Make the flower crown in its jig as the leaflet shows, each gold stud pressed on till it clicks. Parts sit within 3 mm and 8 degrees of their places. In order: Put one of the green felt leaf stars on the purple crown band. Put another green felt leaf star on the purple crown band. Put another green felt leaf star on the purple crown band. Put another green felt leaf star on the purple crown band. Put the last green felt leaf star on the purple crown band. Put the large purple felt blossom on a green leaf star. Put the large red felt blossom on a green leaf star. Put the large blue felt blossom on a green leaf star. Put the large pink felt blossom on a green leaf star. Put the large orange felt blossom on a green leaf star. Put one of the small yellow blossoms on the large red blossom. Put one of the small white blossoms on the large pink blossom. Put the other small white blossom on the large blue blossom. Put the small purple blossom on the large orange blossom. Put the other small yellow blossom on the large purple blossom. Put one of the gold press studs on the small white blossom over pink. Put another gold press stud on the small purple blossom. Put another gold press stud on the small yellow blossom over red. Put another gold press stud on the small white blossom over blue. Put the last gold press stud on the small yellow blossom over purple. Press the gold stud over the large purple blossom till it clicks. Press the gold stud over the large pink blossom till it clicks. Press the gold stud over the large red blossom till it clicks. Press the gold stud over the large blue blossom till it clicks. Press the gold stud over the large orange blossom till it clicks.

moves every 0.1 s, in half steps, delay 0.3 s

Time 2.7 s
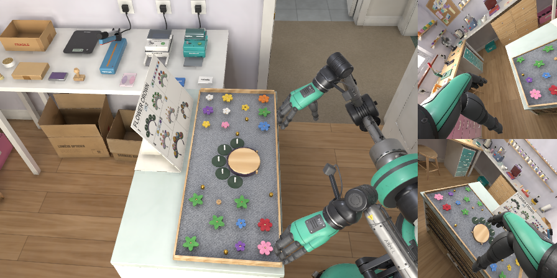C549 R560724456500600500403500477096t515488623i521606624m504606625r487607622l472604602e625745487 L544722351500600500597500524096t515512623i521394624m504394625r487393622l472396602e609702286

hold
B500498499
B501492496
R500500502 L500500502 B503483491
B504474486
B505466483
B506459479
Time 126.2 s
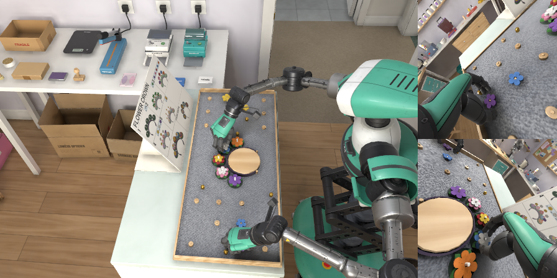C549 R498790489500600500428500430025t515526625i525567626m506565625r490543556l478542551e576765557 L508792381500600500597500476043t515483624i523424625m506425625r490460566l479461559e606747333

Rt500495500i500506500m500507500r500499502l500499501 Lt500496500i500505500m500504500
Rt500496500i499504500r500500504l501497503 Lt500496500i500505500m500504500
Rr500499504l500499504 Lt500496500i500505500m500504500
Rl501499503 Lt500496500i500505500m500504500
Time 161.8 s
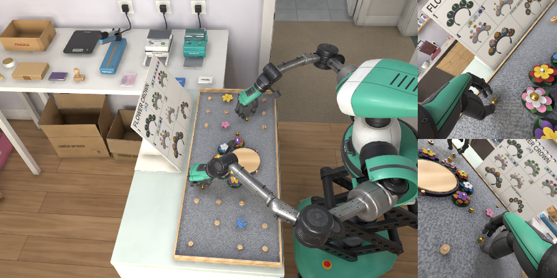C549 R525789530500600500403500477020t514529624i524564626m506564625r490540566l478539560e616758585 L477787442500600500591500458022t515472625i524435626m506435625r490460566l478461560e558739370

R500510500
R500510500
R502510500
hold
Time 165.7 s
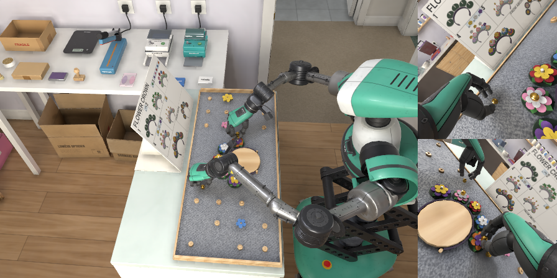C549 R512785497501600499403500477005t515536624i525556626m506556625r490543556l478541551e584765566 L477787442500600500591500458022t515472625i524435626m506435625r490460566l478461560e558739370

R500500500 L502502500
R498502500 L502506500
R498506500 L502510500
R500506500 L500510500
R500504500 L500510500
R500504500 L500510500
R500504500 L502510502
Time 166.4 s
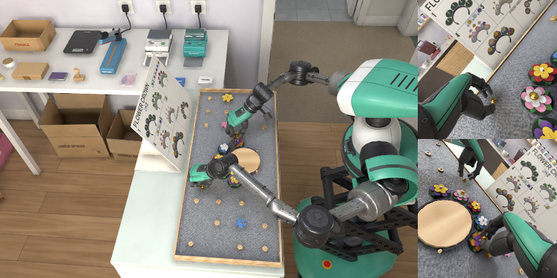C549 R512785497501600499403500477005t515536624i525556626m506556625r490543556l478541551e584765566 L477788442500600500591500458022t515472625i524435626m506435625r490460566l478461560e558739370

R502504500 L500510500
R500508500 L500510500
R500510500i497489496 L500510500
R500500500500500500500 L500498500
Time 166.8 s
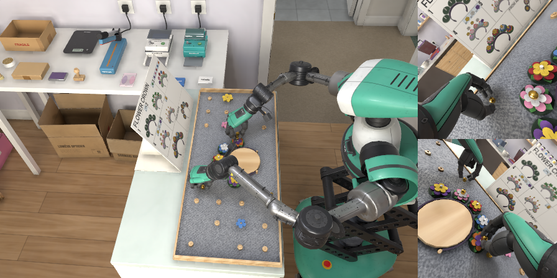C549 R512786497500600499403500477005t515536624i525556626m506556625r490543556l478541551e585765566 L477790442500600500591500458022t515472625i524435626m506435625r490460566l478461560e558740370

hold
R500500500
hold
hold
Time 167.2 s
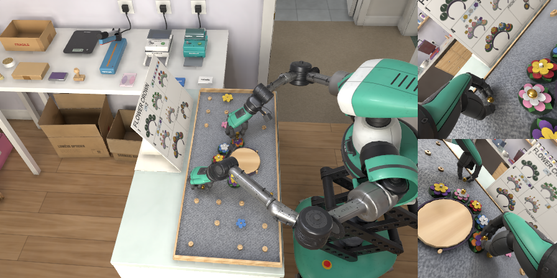C549 R512786497500600499403500477005t515536624i525556626m506556625r490543556l478541551e585766566 L478792442500600500591500458022t515472625i524435626m506435625r490460566l478461560e558741370

hold
R500500500
R500498500 L500500500
R500494500
R502494500t504515495
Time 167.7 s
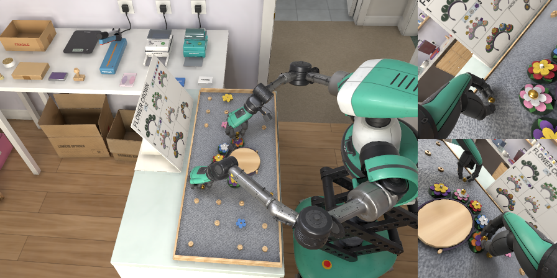C549 R512786497500600499403500477005t515536624i525556626m506556625r490543556l478541551e585766566 L477791442500600500591500458022t515472625i524435626m506435625r490460566l478461560e558741370

R504496500
R504500500
R502502500
R500504500
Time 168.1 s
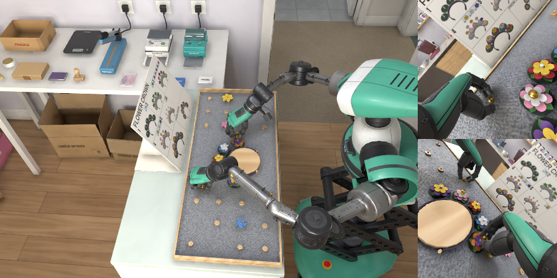C549 R512785497500600499403500477005t515536624i525556626m506556625r490543556l478541551e584765566 L477791442500600500591500458022t515472625i524435626m506435625r490460566l478461560e558741370

R500504500
R500504500
R500506500
R500506500
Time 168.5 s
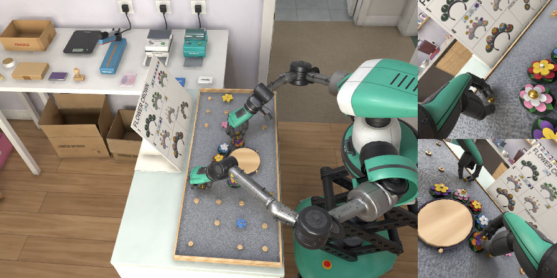C549 R512786497500600499403500477005t516536624i525556626m506556625r490543556l478541551e585766566 L477791442500600500591500458022t515472625i524435626m506435625r490460566l478461560e558741370

R500506500
hold
hold
hold
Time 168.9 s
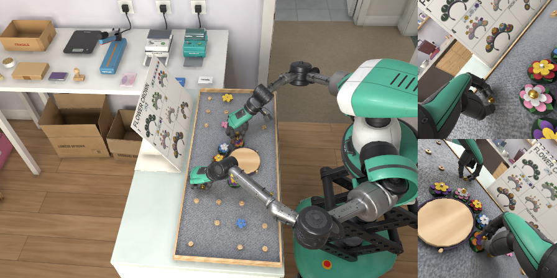C549 R512787497500600499403500477005t516536624i525556626m506556625r490543556l478541551e585766566 L477791442500600500591500458022t515472625i524435626m506435625r490460566l478461560e558741370

hold
L500502500
L500504500
L502506500
L502506500
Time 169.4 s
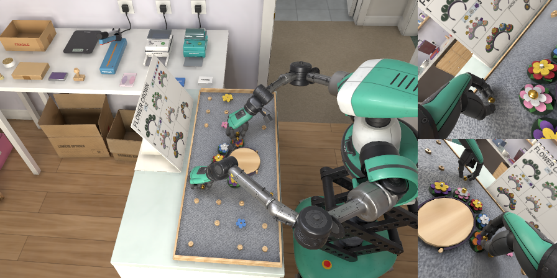C549 R512788497500600499403500477005t516536624i525556626m506556625r490543556l478541551e585766566 L477791442500600500591500458022t515472625i524435626m506435625r490460566l478461560e558741370

hold
hold
Lt500499499
hold
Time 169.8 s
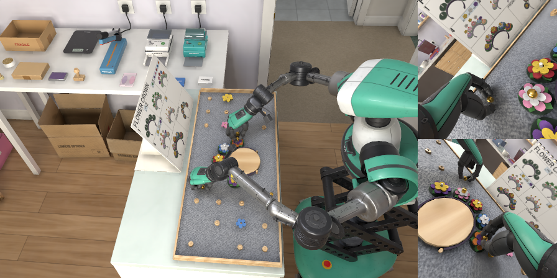C549 R512788497500600499403500477005t516536624i525556626m506556625r490543556l478541551e585766566 L477793442500600500591500458022t515472625i524435626m506435625r490460566l478461560e558741369

hold
L500498500
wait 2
Rt501509497i498493498m500498499 Lt500496500i500506500m500505500
Rt500501500i500499500m500499500
Rt500499500i500501500m500501500 Li499506500m500505500
Rt500499500i500501500m500502500 Lt500497501i499506500m500505500
Rt500498500i500502500m500502500 Lt500497501i500506500m500505500
Rt500498500i500503500m500503500 Lt500501500i500503500m500505500
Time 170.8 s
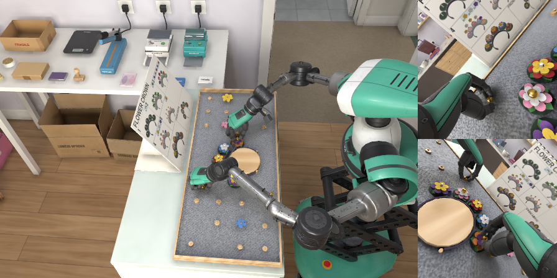C549 R512788497500600499403500477007t515535625i525557627m506557625r490543556l478541551e585766566 L477792442500600500591500458014t515468624i524439626m506438625r490460566l478461560e558741369

Rt500494500i499509499m500507500r500499502l500499502 Lt500496499i500503499m500501499
Rt500496500i499507499m500506500r500498506l500499503 Lt501489497i499504498m500503498r500500498l501500499
Ri499504499r500499505l501497504 Lt501486496i499505498r500500497l501500497
Rr500499503l501499505 Lt501488496m500504498r500500497
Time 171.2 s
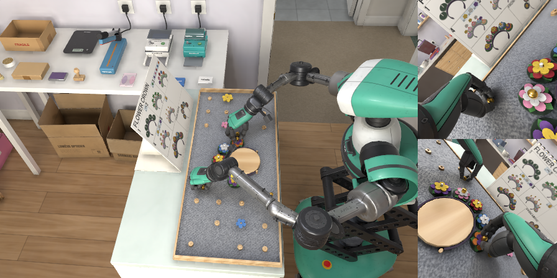C549 R512788497500600499403500477011t515533625i525559627m506559625r490543556l478541551e585766566 L477792442500600500591500458009t515468625i524444626m506443626r490460566l478461560e558741369

R502494500i499499500r500500502 L500494500i498507498m500505498r500500497l501499497
R502482500r500500502l500500503 L500480500r500500497
R501468510r500500502 L505460510r500500497l501499498
R502456528r500500502l500500502 L516440527r500500497l500500498
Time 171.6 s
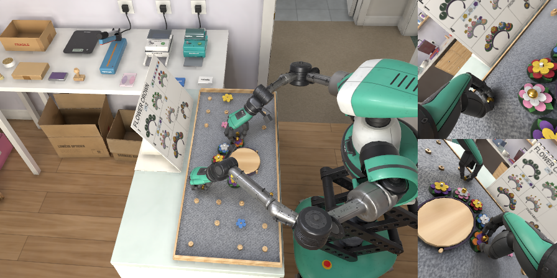C549 R512788497500600499403500477021t515529625i524565625m506565625r490541561l479539556e585766566 L477793442500600500591500458007t515465624i524444626m506443625r490460563l479461557e558741369

R505464546r500500502 L529436552
R505494556 L540454576t502488497m499506498r500499497l500500498e488472533
R505522550502500500500r500499501 L545478590e486472541
R502536532r500499501 L543494588m500506497l500499498
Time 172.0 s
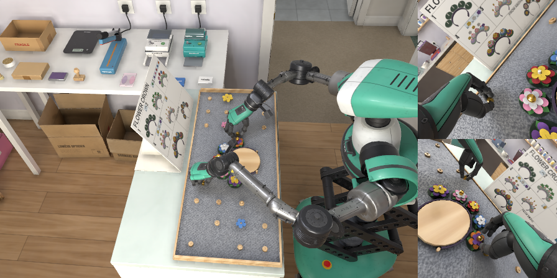C549 R512782499500600499403500477021t515528625i523565625m506565625r490541564l478539559e585764567 L478785444500600500591500458007t515466624i524444626m506443625r490460560l479460554e558739370

R501534512 L538500578r500499499
R500526502 L533506562t501487496i499508497l500499499
R500514498 L527508549r500499499l500499499
L518514531i498508497r499499499
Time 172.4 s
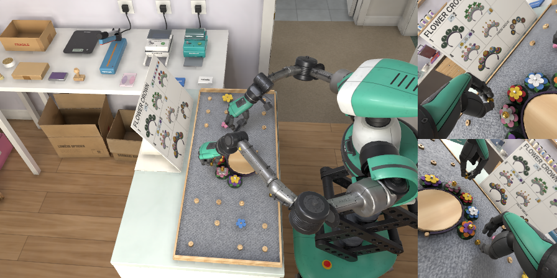C549 R513784509500600500403500477021t515528625i523565625m506565625r490540566l478539560e592764572 L487779462500600500591500458007t515465625i524444626m506444626r490459557l479460552e555734378

L509518518t501486495r499499499
L504518506r500499499
L500514500
Lt501485495m499506497r500499500
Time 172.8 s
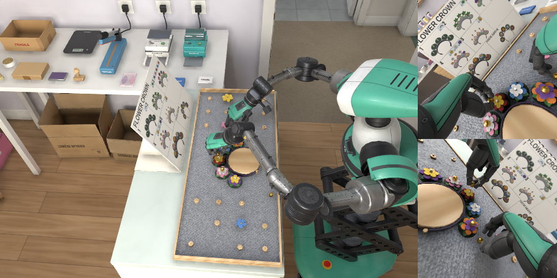C549 R513788509500600500403500477021t515528625i523565625m506565625r490540566l478539560e593765573 L493781472500600500591500458006t516466625i525445626m507444625r490458556l478458551e553734385

hold
Li498508497
hold
hold
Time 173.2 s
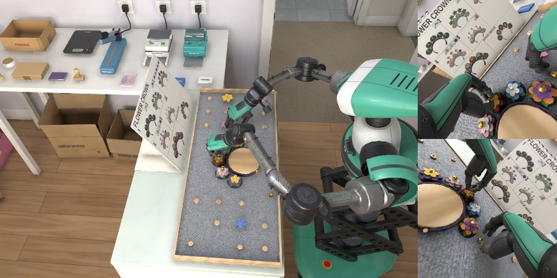C549 R513788509500600500403500477021t515528625i523565625m506565625r490540566l478539560e593765573 L493784473500600500591500458006t516465624i524445626m506444625r490457556l478458551e553735385

R500502502
R500506502498500500500 L500500500
R502508502 L498502502
R502510502 L500504502
R500510502 L500504500
R500510500 L500504500
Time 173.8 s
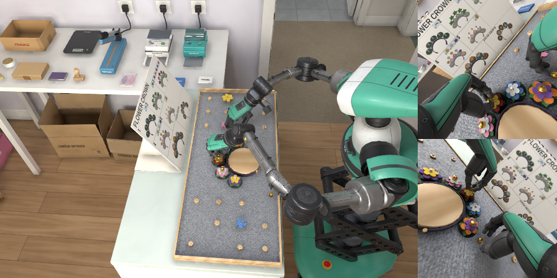C549 R513789509500600500403500477021t515528625i523565625m506565625r490540566l478539560e593766573 L493784473500600500591500458006t515465624i524445626m506444625r490457556l478458551e553735385

R500510500 L500504500
R502510500 L502506500
R502510500 L502506500
R500510500 L500506500
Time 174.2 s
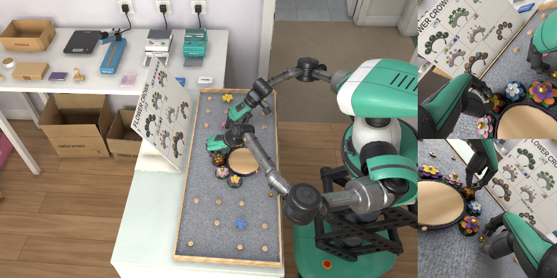C549 R513791510500600499403500477021t515528625i523565625m506565625r490540566l478539560e594766573 L493785473500600500591500458006t515465624i524445626m506444625r490457556l478458551e552736385

R500508500 L500504500
hold
hold
hold
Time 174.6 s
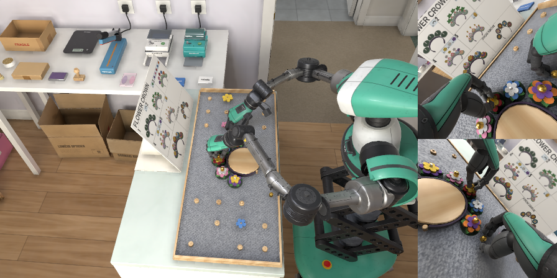C549 R513793510500600499403500477021t515528625i523565625m506565625r490540566l478539560e595767574 L493786473500600500591500458006t515465624i524445626m506444625r490457556l478458551e552736385

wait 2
Rt500506500i500495500m500496500 Lt500492498i499505499m500503499
Lt500499500i500501500m500501500
Rt500506500i500494500m500496500 Lt500501500i500499500m500499500
Rt500506500i500494500m500495500 Lt500501500i500498500m500498500
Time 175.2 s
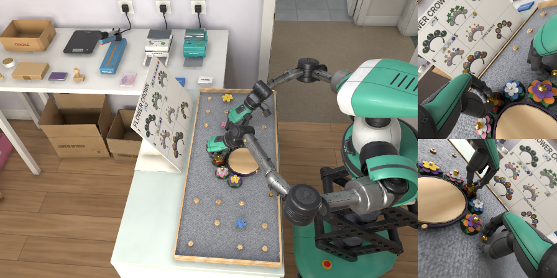C549 R513794510500600500403500477021t515529625i523564625m506565625r490540566l478539560e595767574 L493786473500600500591500458006t515465624i524445626m506444625r490457556l478458551e552736385

Rt500501499i500499499 Lt500501499i500498499m500498499
Ri500500499m500495500 Lt500502500i500497500m500497500
Rm500495500 Lt500506500i499492500m500494500r500501502l500501501
Rt500501500m500495500 Lt500504500i499493500r500502506l501502505
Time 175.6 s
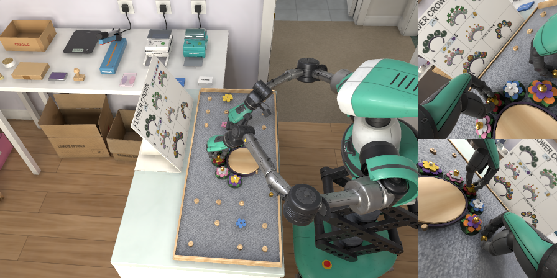C549 R513794510500600500403500477009t515534625i524559626m506559625r490540566l478539560e595767574 L493786473500600500591500458010t515468625i524443626m506442625r490457556l478458551e552736385

Rt500504499i499499499m500500499 Lt500502500r500501504l500501504
Rt501508498i499496499m500499498r500500498l500500498 Lr500503504l501502504
Rt501513496i499494498m500497497r500500497l501500497 Lr500502504l501501504
Rt501509497i499495499 Ll501501504
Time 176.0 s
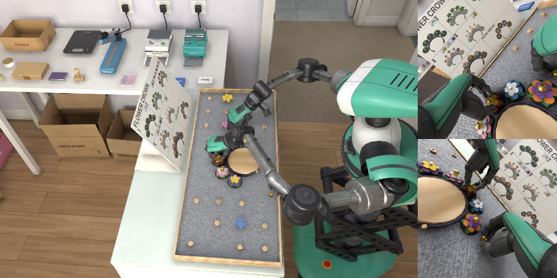C549 R513794510500600500403500477009t515533625i524560625m506554626r490540566l478539560e595767574 L493786473500600500591500458021t515472624i523436626m506436625r490459560l478460554e552736385

R500496500r500500497l501501497 L500494498
R500488500i499494498m500497499r500500497 L502482498r500499502
R500482500t501507498r500500497l500500498 L513470489500504500500l500500501e509482481
R502482500r500500497l500500498 L536464470500512500500e518478457
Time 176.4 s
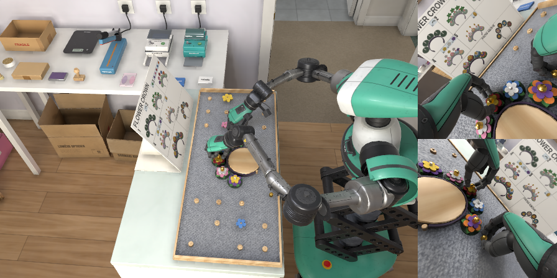C549 R513794510500600500403500477006t515536624i524560625m506555624r490540563l479539557e595767574 L493786473500600500591500458022t515472625i523435626m506436625r490461564l479461558e552736385

R500476494 L559468449500520500500
R493466486t501508498r500501497l500501498 L574480434500524500500
R487458481 L582492427500524500500
R487458479502500500500e469482482 L584500425500526498500
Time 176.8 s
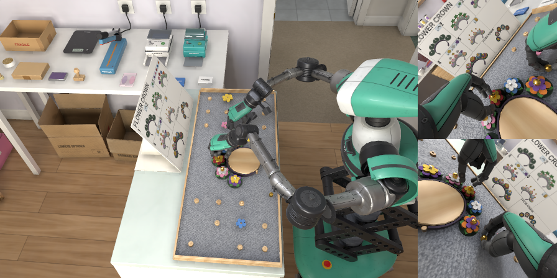C549 R513790510500600499403500477006t515536624i524559625m506554624r491540559l479540554e594766573 L498780469500600500588500453022t515472625i523435626m506435625r490460566l479461560e554733381

R478462469m500498499r499501499l500501498 L586500425500526498500
R463470446 L586500425500526498500
R454484432 L584502425500526498500
R454498434t501509497r500502499 L580502429500524498500
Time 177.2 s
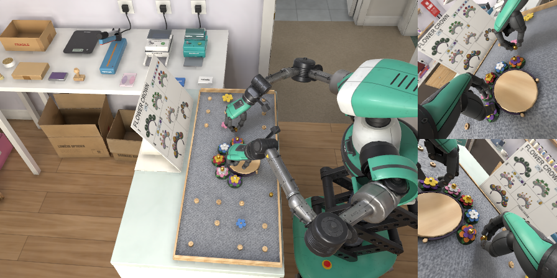C549 R510782506500600500403500477006t515536624i524559625m506554624r491541557l479541552e589764570 L515779454499600500578501438022t515472625i523435626m506435625r490460566l479461560e564735361

R463510450t501510497i499493498m500497499 L573508436500522498500
R476520467500500502500t501512496m500496498 L561514449498520498500
R487524483t501510497m500497499 L548522461498516498500
R496522494t501508498i498494498m500498499 L531528476500510498500
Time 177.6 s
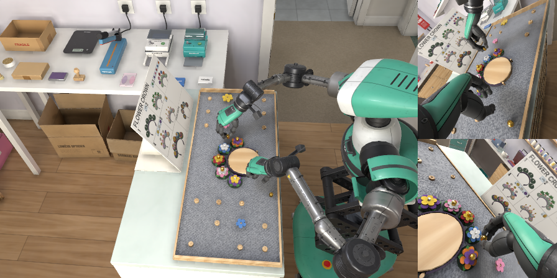C549 R501780493501600500403501477006t515536624i524559625m506554624r490543556l478542551e577762559 L532779439499600501566501425022t515472625i523435626m506435625r490460566l479461560e581739344

R500514500 L515530487500506498500
L506524496
R500502500i499494498 L500514500
L500506500
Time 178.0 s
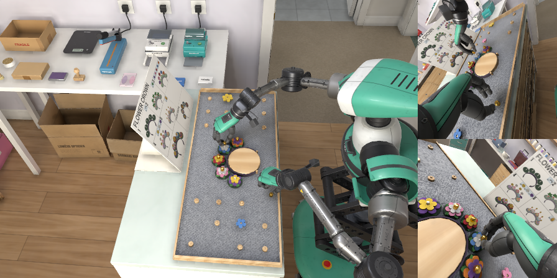C549 R499784489500600500403500477006t515536624i524559625m506555625r490543556l478542551e575764555 L541784431499600501559501419022t515472625i523435626m506435625r490460566l479461560e594743337

hold
hold
hold
hold
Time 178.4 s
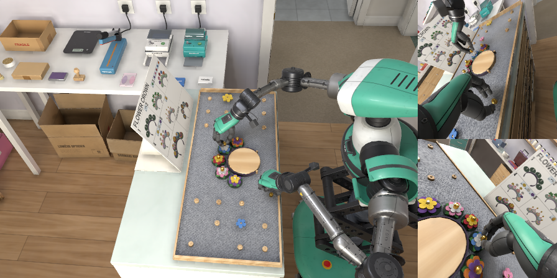C549 R498785489500600500403500477006t515536624i524559625m506555625r490543556l478542551e575765555 L541787431500600500558500419022t515472625i523435626m506435625r490460566l479461560e595744337

L500502500
R500500502 L498506500
R500502502 L498508500
R500504502 L500510500500502498500
R502504502 L502510500
R502504500 L502510500500500500500
R500504500 L500510500
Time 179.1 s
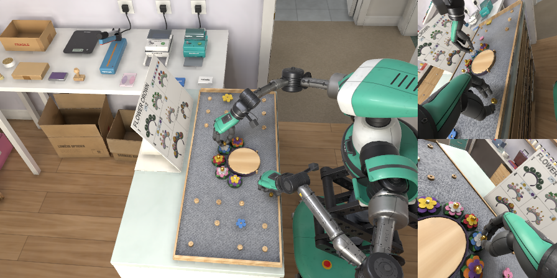C549 R499785490500600500403500477006t515536624i524559625m506555625r490543556l478542551e575765555 L541788431500600500558500419022t515472625i523435626m506435625r490460566l479461560e595744337

R500506500t502508498m499498500 L500512500
R500506500 L500512500
R500506500 L502510500
R500504500 L500508500
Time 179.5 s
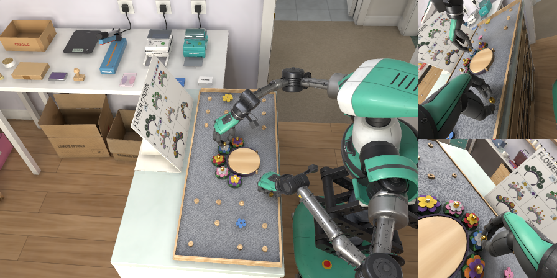C549 R499786490500600500403500477006t515536624i524559625m506555625r490543556l478542551e575765555 L541790431500600500558500418022t515472625i523435626m506435625r490460566l479461560e595745337

hold
L500500500
Li501500500
hold
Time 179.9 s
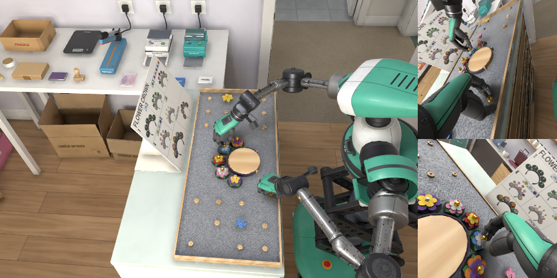C549 R499788490500600500403500477006t515536624i524559625m506554625r490543556l478542551e576766556 L541793431500600500558500418022t515472625i523435626m506435625r490460566l479461560e595745337

hold
Rt501505499i499496499m500499500 Lt500494500i500506500m500505500
Rt500501500i500499500m500499500
Rt500499500i500501500m500501500 Lt500495500i500507500m500505500
Rt500499500i500502500m500502500 Lt500495500i500507499m500505500
Rt500498500i500502500m500503500 Lt500495500i500507499m500505500
Rt500497500i500503500m500503500 Lt500500499i499502500m500505500
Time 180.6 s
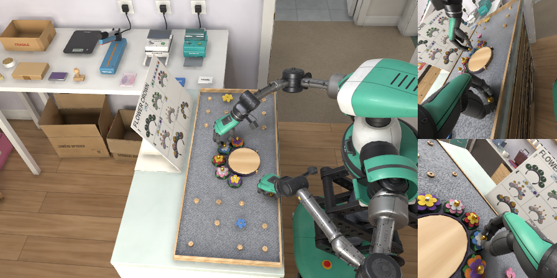C549 R499788490500600500403500477007t515535625i524560626m506555626r490543556l478542551e576766556 L541793431500600500558500418014t515468625i524439626m506439625r490460566l479461560e595745337

Rt500496500i500504500m500507500r500499502l500499501 Lt500494498i498503499m500501499
Ri500502500r500498506l500498505 Lt501488496i498506498m500503498r500500498l500499498
Rr500499504l500499504 Lt501487496r500500497l501500497
Ri500499500m501502500r500497504l500500504 Lm500504498r500500497l501500497
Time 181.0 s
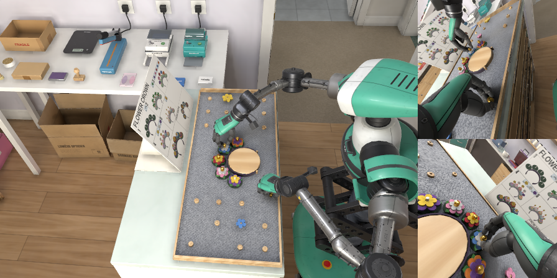C549 R499788490500600500403500477012t515533625i524562626m506557625r490543556l478542551e576766556 L541793431500600500558500418008t515466625i525443626m506443626r490460566l479461560e595745337

R502494500r500498504l501499504 L500492500t502489497r500500497l501499497
R502482500 L500480500t502490497r500500497l501500497
R511468511500504500500l501499503 L492460504500496500500i498507497r500500497l500500498e488482507
R526454531500508500500r500500502 L473440516500486500500r500500497l500500498
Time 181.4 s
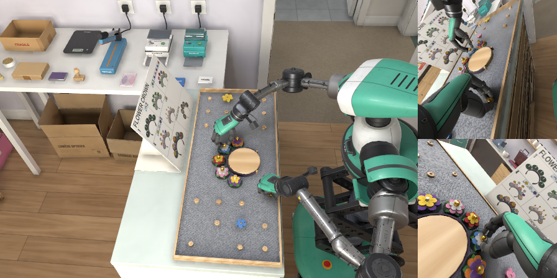C549 R499788490500600500403500477019t515530625i524564626m506563625r490541561l478540555e576766556 L541793431500600500558500418007t514465624i524443626m506443625r490460563l479461557e595745337

R543450552500512500500e526476543 L446436529498478500500
R556454569500514500500r500501501 L422456540498474500500r500499498l500499498
R564462577500516498500r500501501 L408478547500474502500
R566468578500516498500 L408494545500476502500e427480558
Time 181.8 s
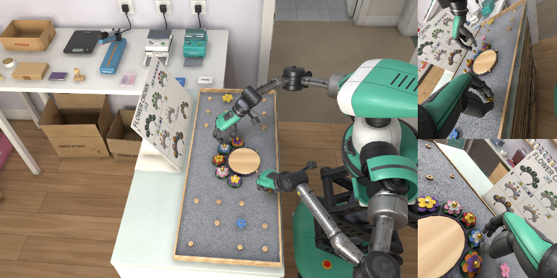C549 R501781492500600500402500480019t515530625i524564626m507564625r490539565l479539559e576764558 L538785432500600500561500421007t515465624i524443626m506443625r490460559l479460554e592742338

R568472578500516498500 L420500540500478502500t502487496m500505497r499499499l500499499
R568472578500516498500 L434504534500482502500t502486495i499508497m500506497
R568472578500514498500 L449510525500486502500t502485495l500499499
R566474574502514498500 L467518516500490502500r500499499
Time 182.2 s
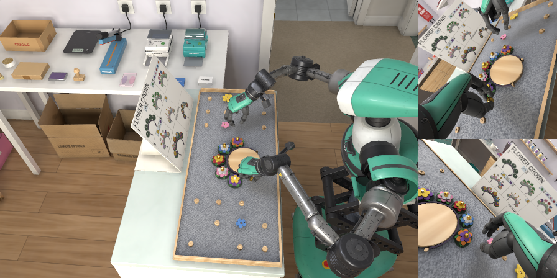C549 R514773508499600500400499491019t515530625i524564626m507564625r490540566l479539559e587760570 L520779441501600500575499433007t515465624i524443626m506443625r491459558l479459552e576737349

R560476569500514498500 L482520507500494502500t502488497m499505498
R551478561500512498500 L494518502t502490497i498506498r500499499
R543482552500510498500 L498514500m500504498r500499499
R534484540500508498500
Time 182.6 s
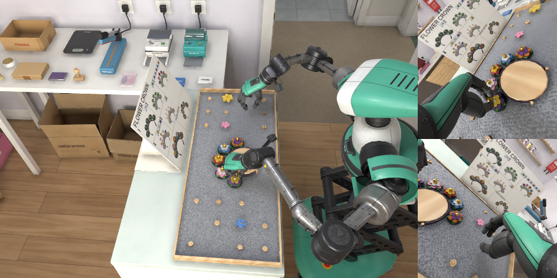C549 R528767524499600500400499502019t515530625i524564626m507564625r490540566l479539559e603756581 L509781447500600500581499442006t515464624i525444626m506443625r490458557l478458551e568737357

R526488529500506498500
R517490517
R509494510500502500500
hold
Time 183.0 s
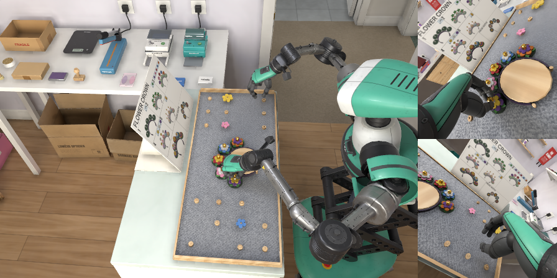C549 R538763535500600500400500510019t515530625i524564626m507564625r490540566l479539559e618751586 L508784447500600500582500443006t515465624i524443626m506443625r490457556l478458551e567738357

R500500502
hold
hold
hold
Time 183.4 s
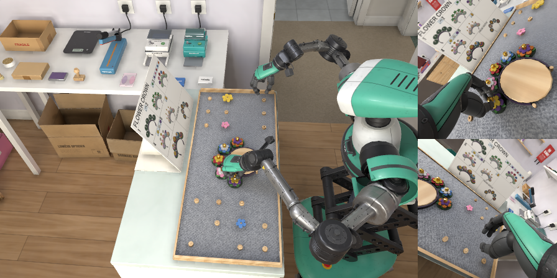C549 R540762537500600500401500511019t515530625i524564626m507564625r490540566l479539559e622749587 L508784447500600500582500443007t515465624i524443626m506443625r490457556l478458551e567738357

L502500498
L502502498
L500504500
L500506500
hold
L502504500
